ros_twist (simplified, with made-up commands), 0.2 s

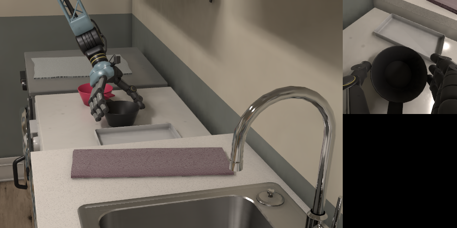R 791 1 57, 27 -68 -68, -91 -41 6, 144, tips 0 -83 176, 30 81 178, 0 84 178, -30 81 178. Camera 468 -1684 730, 27 89 -38, 96 -28 3

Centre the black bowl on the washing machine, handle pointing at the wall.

twist: {linear: {x: -0.012, y: 0.029, z: 0.092}, angular: {x: 0.00, y: 0.00, z: 0.00}}
gripper: {position: 0.152}
thumb: {thumb_x: 0.000, thumb_y: -0.025, thumb_z: 0.001}
index: {index_x: 0.000, index_y: 0.027, index_z: 0.000}
middle: {middle_x: 0.000, middle_y: 0.025, middle_z: 0.000}
ring: {ring_x: 0.000, ring_y: 0.025, ring_z: 0.000}
